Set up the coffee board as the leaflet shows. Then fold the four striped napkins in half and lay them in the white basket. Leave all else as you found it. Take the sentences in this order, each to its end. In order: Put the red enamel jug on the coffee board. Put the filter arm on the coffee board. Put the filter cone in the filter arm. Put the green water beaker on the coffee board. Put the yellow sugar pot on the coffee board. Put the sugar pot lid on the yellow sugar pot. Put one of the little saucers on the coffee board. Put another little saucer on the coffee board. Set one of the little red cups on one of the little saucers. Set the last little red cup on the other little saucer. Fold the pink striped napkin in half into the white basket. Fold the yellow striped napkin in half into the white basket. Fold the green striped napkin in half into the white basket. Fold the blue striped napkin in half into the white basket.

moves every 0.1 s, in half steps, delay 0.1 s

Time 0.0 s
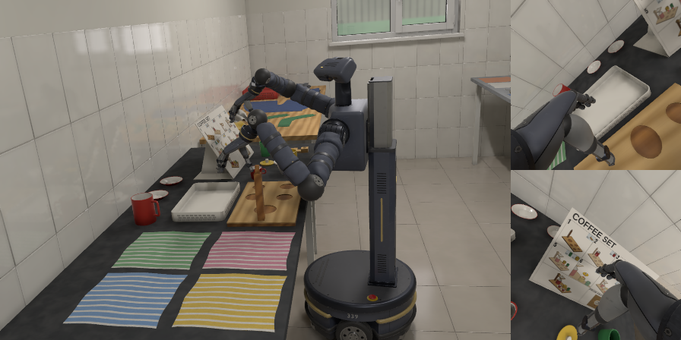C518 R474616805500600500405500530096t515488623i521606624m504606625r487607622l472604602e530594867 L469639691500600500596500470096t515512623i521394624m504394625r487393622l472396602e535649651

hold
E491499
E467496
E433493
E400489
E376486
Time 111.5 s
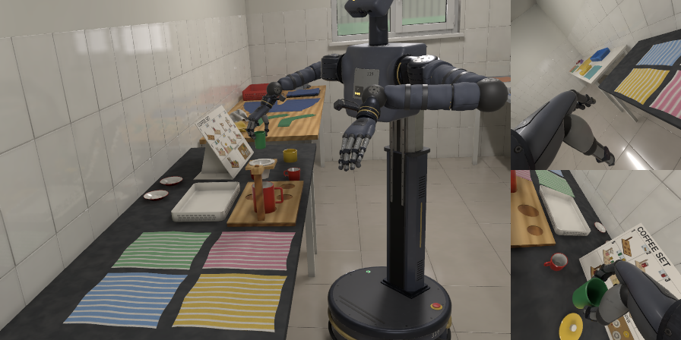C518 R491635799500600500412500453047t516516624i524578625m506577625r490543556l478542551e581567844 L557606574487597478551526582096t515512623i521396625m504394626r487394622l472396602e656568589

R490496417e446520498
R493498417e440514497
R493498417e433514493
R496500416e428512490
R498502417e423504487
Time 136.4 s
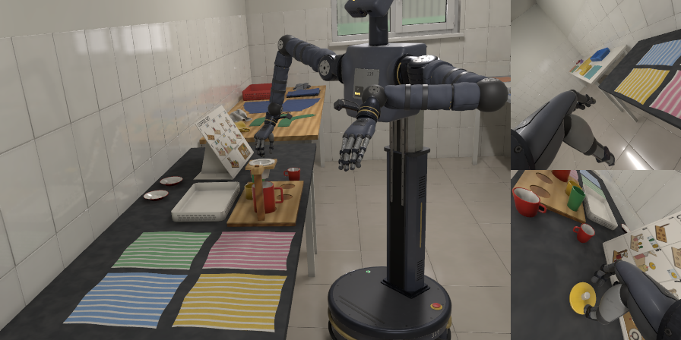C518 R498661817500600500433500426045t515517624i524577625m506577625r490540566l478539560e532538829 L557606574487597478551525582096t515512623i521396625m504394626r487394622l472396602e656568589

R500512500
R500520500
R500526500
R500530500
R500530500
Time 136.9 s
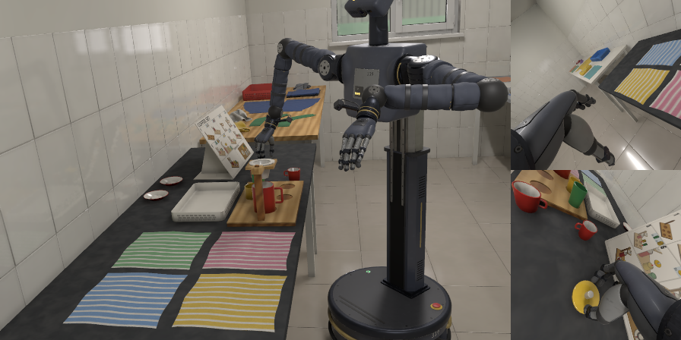C518 R498666817500600500433500426045t515517624i524577625m506577625r490540566l478539560e532542830 L557606574486597478551525582096t515512623i521396625m504394626r487394622l472396602e656568589

R500524500
R500514500
R500506500
hold
hold
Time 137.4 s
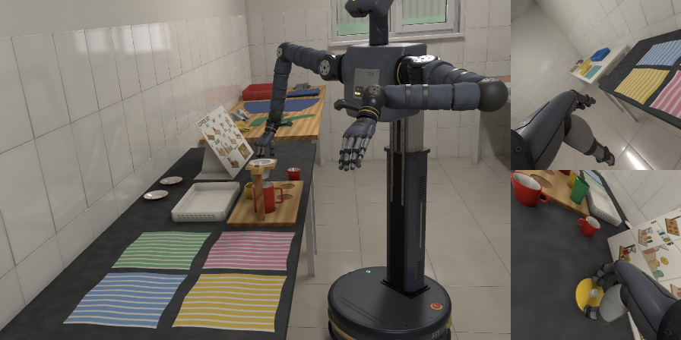C518 R498670817499600500433499426045t515517624i524577625m506576625r490540566l478539560e531546831 L557606574486597478551526582096t515512623i521396625m504394626r487394622l472396602e656568589

hold
Rt500501500i500496500m500496500
hold
Ri500495500m500496500
Rm500496500
Ri500496500m500496500
Ri500496500m500496500
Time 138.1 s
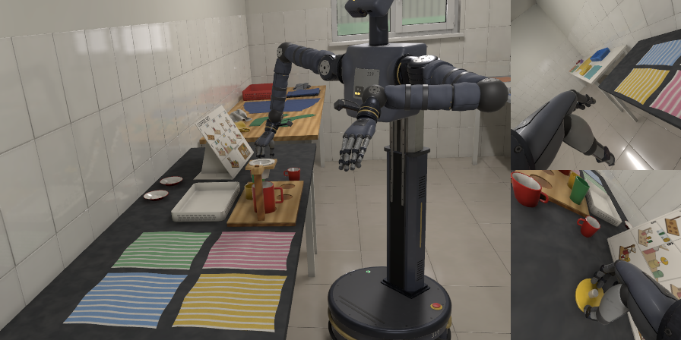C518 R498670816499600500433499426041t515516625i524573625m506571625r490540566l478539560e531546831 L557606574486597478551525582096t515512623i521396625m504394626r487394622l472396602e656568589

Ri500495500m500496500
Ri500495500m500496500
Ri500495500m500496500
Ri500495500m500496500
Ri500495500m500496500
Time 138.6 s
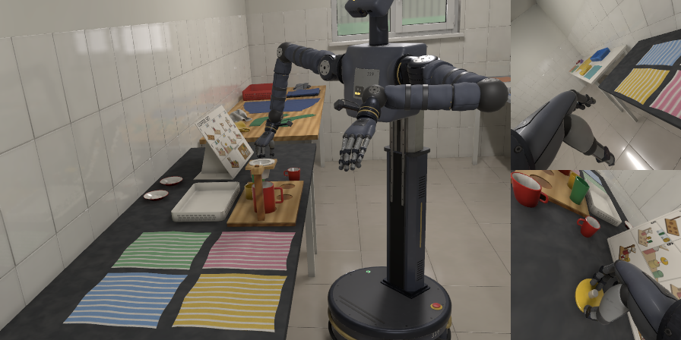C518 R498670816499600500433499426036t515516625i524569625m506565625r490540566l478539560e531546831 L557606574486597478551525582096t515512623i521396625m504394626r487394622l472396602e656568589

Ri500495500m500496500
Ri500494500m500496500
Ri500494500m500496500
Ri499494500m500496501
Ri499493500m500495500
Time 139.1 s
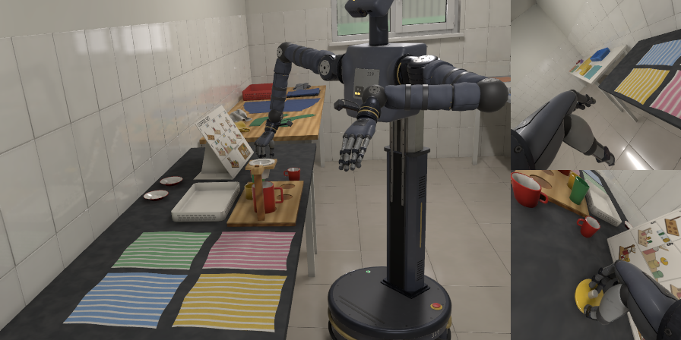C518 R497670816499600499433499426029t515517624i524562626m506559625r490540566l478539560e531546831 L557606574486597478551525582096t515512623i521396625m504394626r487394622l472396602e656568589

Ri500493500m500501500
Ri500493499
Rt500505500i500497499m500497499
Rt501511499i499496498m500493498r500500498l501500499
Rt501516497i498494497m499491497r500500497l501500497
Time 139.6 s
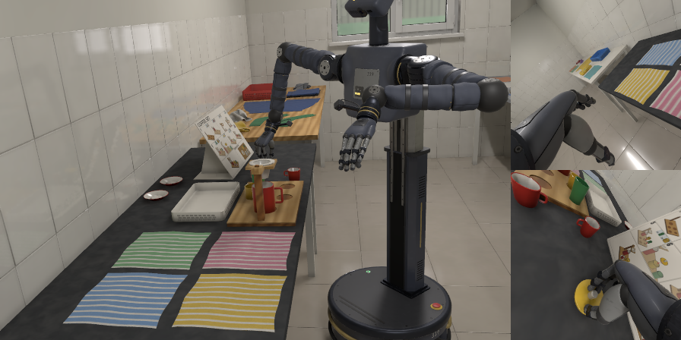C518 R497670816499600499433499426023t515518625i524555626m506558626r490540566l478539560e531546831 L557606574486597478551525582096t515512623i521396625m504394626r487394622l472396602e656568589

Rt501515497i498493497r500500497
Rt501511497i498493498m499492497r500500497l501500497
Rr500500497
Ri499493498m500492497r500500497l500500498
Rt500509498m500493497r500500497l500500498
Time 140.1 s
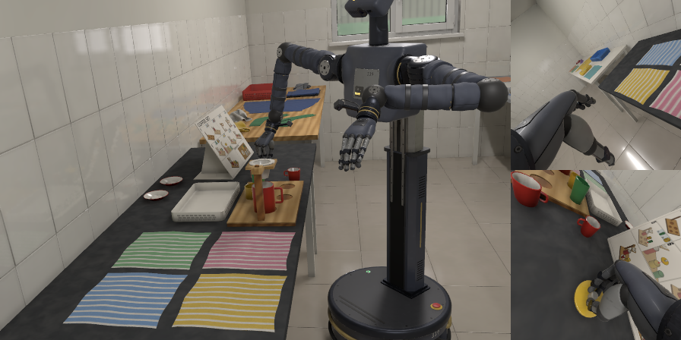C518 R498670816499600500433499426008t516529623i523551625m505553625r490540562l479539556e531547831 L557606574486597478551525582096t515512623i521396625m504394626r487394622l472396602e656568589

hold
R504496502i499495498r500501497l500501498
R504482502
R501468503
R500464500t500513497i498493498m500491497r499501499l500501499
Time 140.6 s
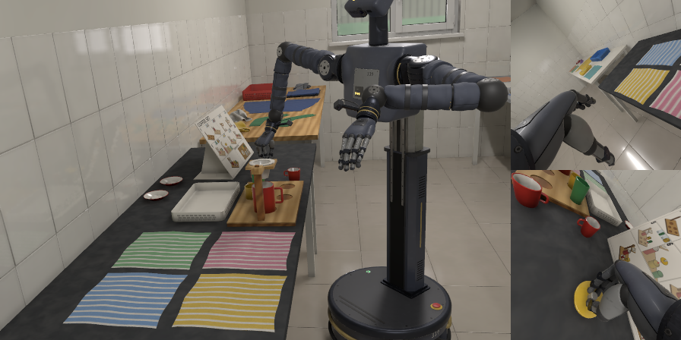C518 R498669817500600500433500426008t516528623i524550625m506552625r491540558l479540553e531545830 L557606574487597478551525582096t515512623i521396625m504394626r487394622l472396602e656568589

R498470499
hold
R500496500t501514497i498494498r500501499l500501499
hold
hold
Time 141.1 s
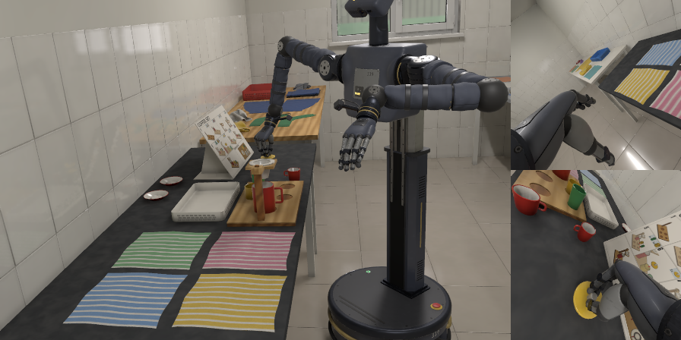C518 R498663816500600500433500426008t516528624i524549625m507551626r490542556l478542551e532540830 L557606574487597478551525582096t515512623i521396625m504394626r487394622l472396602e656568589

R502494501
R500484500
R500470500
R501458498
R499452490
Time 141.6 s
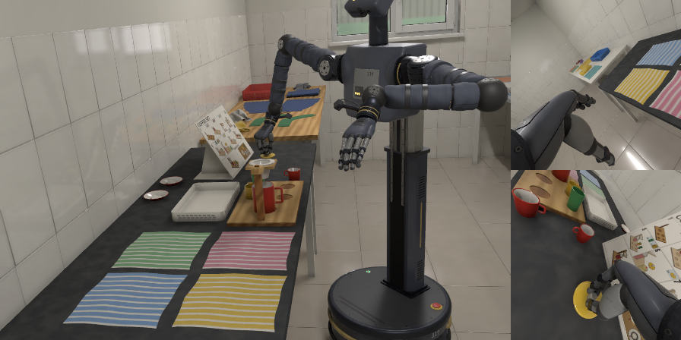C518 R498660817500600500433500426008t516528624i524549625m507551626r490542556l478542551e533537829 L557606574487597478551525582096t515512623i521396625m504394626r487394622l472396602e656568589

R494452478
R486460458
R481470442
R477478429
R476482423
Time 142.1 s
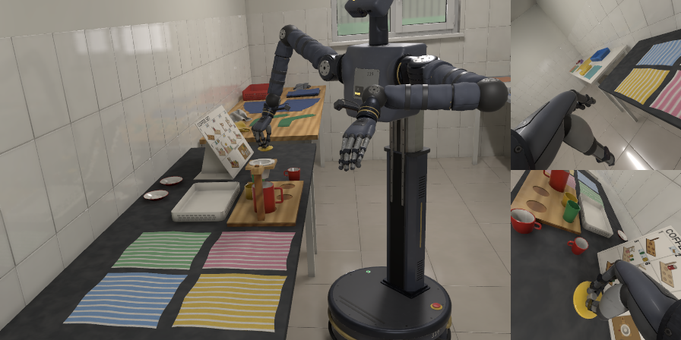C518 R495648807500600500433500426008t516528624i524549625m507551626r490542556l478542551e535526826 L557606574487597478551526582096t515512623i521396625m504394626r487394622l472396602e656568589

R476482423
R476482423
R477482421
R477482421
R477484421t501515496i498495498m498491495r500501500
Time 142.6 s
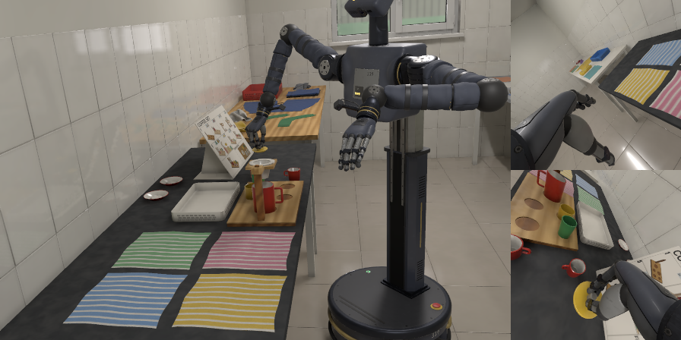C518 R489644788500600500433500426008t516528624i524549625m507551626r490542556l478542551e536527827 L557606574487597478551525582096t515512623i521396625m504394626r487394622l472396602e656568589

R480486421
R481488421
R484488421
R488490418
R490492417
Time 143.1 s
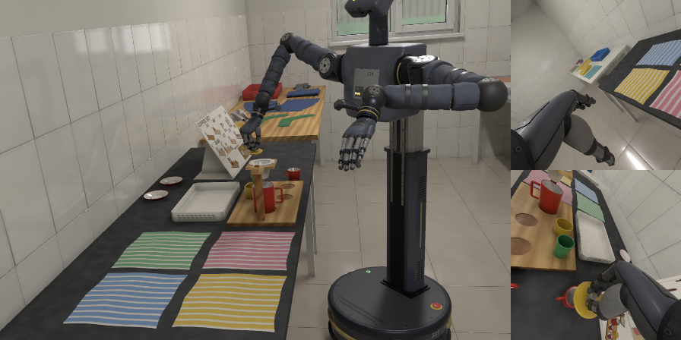C518 R484641767500600500433500426008t516528624i523549625m506551626r490543556l478542551e535538831 L557606574487597478551525582096t515512623i521396625m504394626r487394622l472396602e656568589

R492494418
R493494417
R493496417
R493496417
R494496419
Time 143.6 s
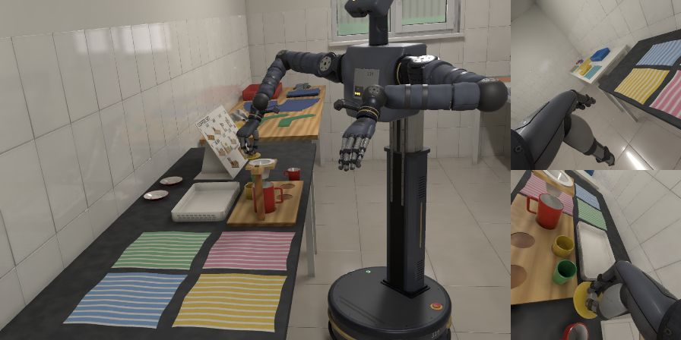C518 R482639745500600500433500426008t516528624i523549625m506551626r490543556l478542551e527557829 L557606574487597478551525582096t515512623i521396625m504394626r487394622l472396602e656568589

R495496417
R498496417
R500498416
R504500418
R506502419
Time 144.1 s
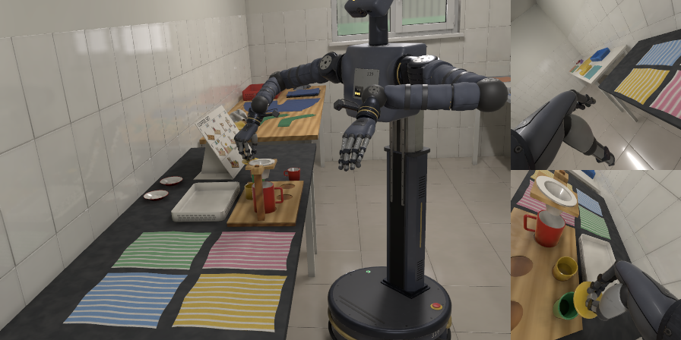C518 R480638722500600500433500426008t516528624i523549625m506551626r490543556l478542551e517580818 L557606574487597478551526582096t515512623i521396625m504394626r487394622l472396602e656568589

R508504418
R509506421
R506516435
R505528453
R504538475
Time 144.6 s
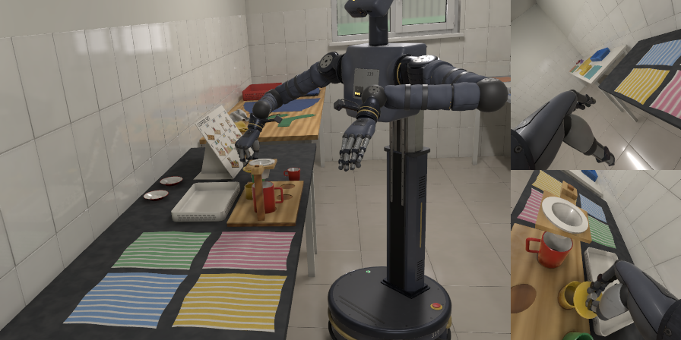C518 R482641701500600500433500426008t516528624i523549625m506551626r490543556l478542551e510598798 L557606574487597478551525582096t515512623i521396625m504394626r487394622l472396602e656568589

R502540488t500514496e502514488
R500532496
R501520498
R503510499
hold
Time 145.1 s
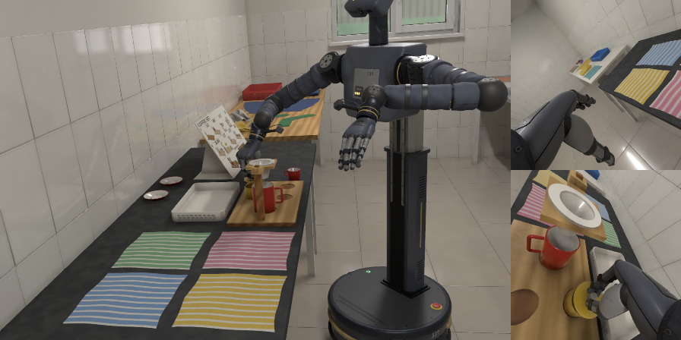C518 R483649698500600500433500426007t516528624i523550625m506551626r490543556l478542551e511600796 L557606574487597478551526582096t515512623i521396625m504394626r487394622l472396602e656567589

hold
hold
R499500502
R497502501
R496506500
R496510498
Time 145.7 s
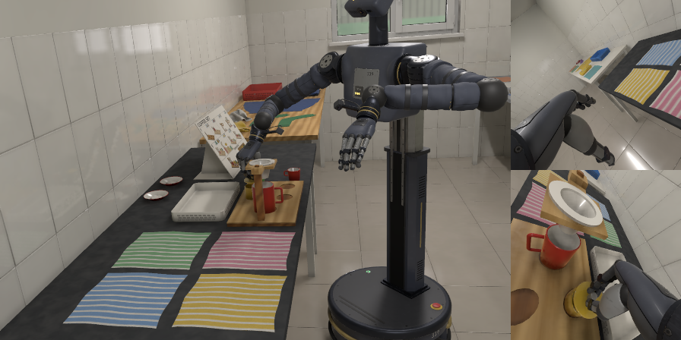C518 R482650698500600500433500426007t516528624i523550625m506551626r490543556l478542551e511600796 L557606574487597478551525582096t515512623i521396625m504394626r487394622l472396602e656567589

R496512498
R497514501
R497516501
R499516502
R500512500t499514496
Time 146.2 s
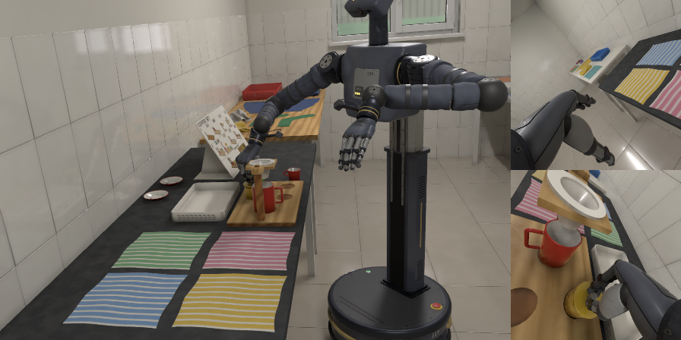C518 R481654698500600500433500426007t516528624i523550625m506551626r490543556l478542551e512602796 L557606574487597478551525582096t515512623i521396625m504394626r487394622l472396602e656567589

R500510500
R500508500
R500506500
hold
hold
R500500500t499507499i499497499m500495498
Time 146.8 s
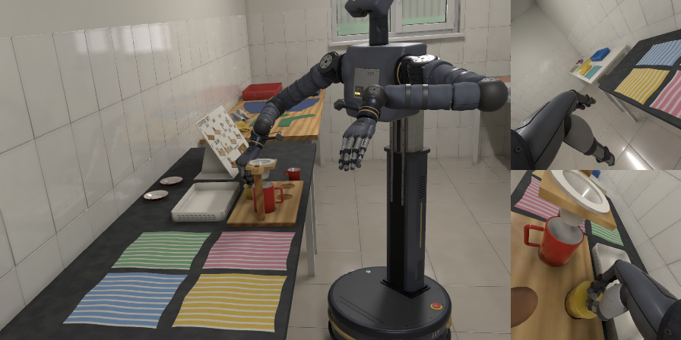C518 R481656698500600500433500426007t515528624i523549625m506551626r490543556l478542551e512603795 L557606574486597478551526582096t515512623i521396625m504394626r487394622l472396602e656567589

R500498500t500501500i500501500m500499500
Rt500499500i500501500m500501500
Rt500498500i500505501m500503500
Rt500497500i500505501m500504500
Rt500493499i500514501m500513500r500499502l500499501
Rt500490500i500516500m500516499r500498504l500500503
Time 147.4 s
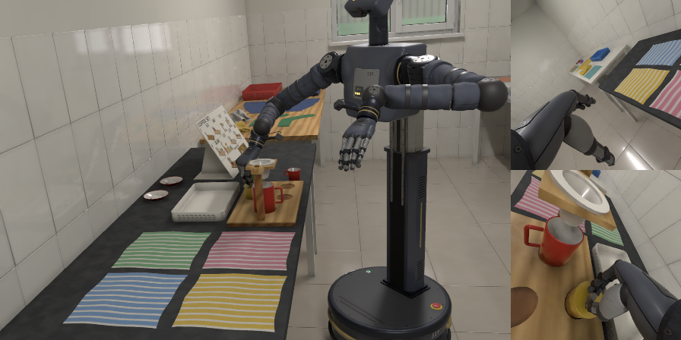C518 R481655698500600500433500426014t515525625i523554626m506554626r490543556l478542551e512603795 L557606574487597478551525582096t515512623i521396625m504394626r487394622l472396602e656567589

Rt500494500i500514500m500514499r500499503l500499503
Rt499500500i500508499r500499506l501498506
Rt500505500
Rr500499504l500500503
Rr500500502l500500502
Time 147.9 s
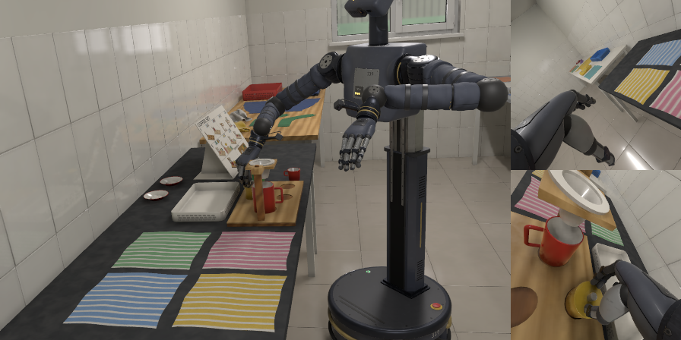C518 R481655698500600500433500426036t515520624i523571626m506572625r490540564l479539558e512603795 L557606574486597478551525582096t515512623i521396625m504394626r487394622l472396602e656567589

Rr500500502
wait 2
R500492500
R500484500
R500472500
R500462500
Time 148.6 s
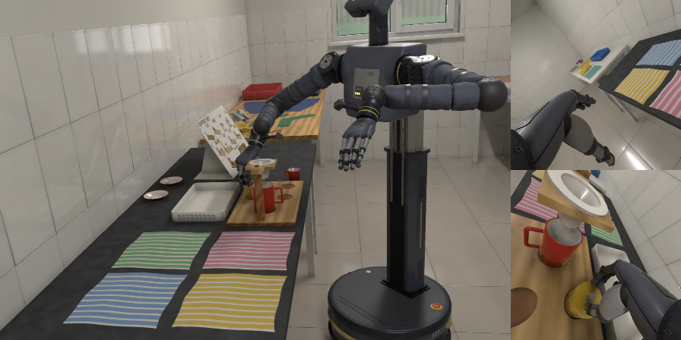C518 R481653698500600500433500426035t515522624i523571625m506572625r490540566l478539559e512601796 L557606574487597478551525582096t515512623i521396625m504394626r487394622l472396602e656567589

R498452504500502500500
R495448509500504500500
R486454517500510500500
R479466525500518500500
R472476535500524500500
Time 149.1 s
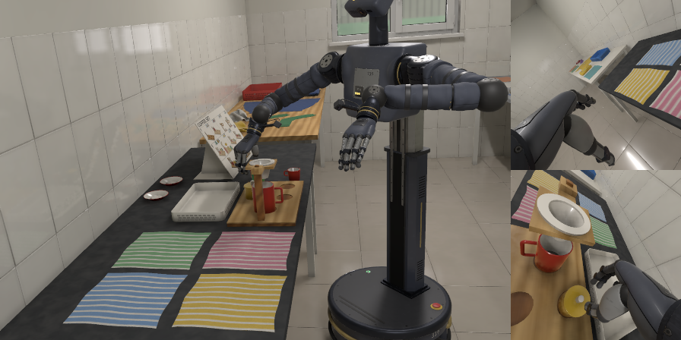C518 R479641700500600500429500430035t515522624i523571625m506572625r490540566l478539559e510597798 L557606574486597478551525582096t515512623i521396625m504394626r487394622l472396602e656567589

R467482539500528500500
R465486543500528500500
R465488543500528500500
R465488543501528498500
R466488541500528500500
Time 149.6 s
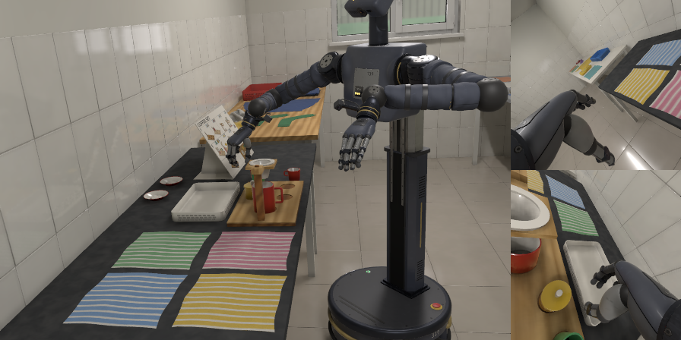C518 R472637710500600499415500448035t515522624i523571625m506572625r490540566l478539559e511594802 L557606574486597478551525582096t515512623i521396625m504394626r487394622l472396602e656567589

R466488541502528501500e500482513
R465488543502528501500
R465486543500528500500
R466486541500528500500
R468488537500528500500
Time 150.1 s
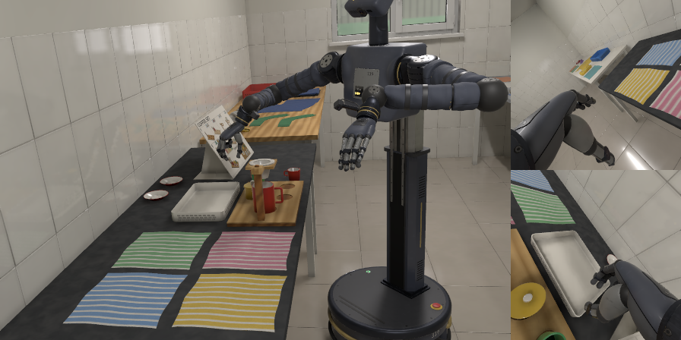C518 R462634721500600500404500471035t515522624i523571625m506572625r490540566l478539559e511590806 L557606574486597478551525582096t515512623i521396625m504394626r487394622l472396602e656567589

R472490535500524500500
R475490530500520500500
R479492525502516501500
R486494517502512501500
R492496511500508500500
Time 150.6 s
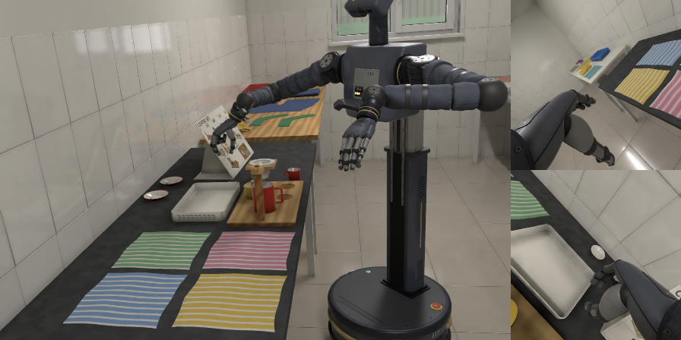C518 R455631729500600500400500492035t515522624i523571625m506572625r490540566l478539559e511589807 L557606574487597478551525582096t515512623i521396625m504394626r487394622l472396602e656567589

hold
hold
hold
Rt500498500i500504500m500501500
Rt499485501i501519499m500511500r500500506l501499501
Rt499464497i500539493m500529498r498507527l501498514
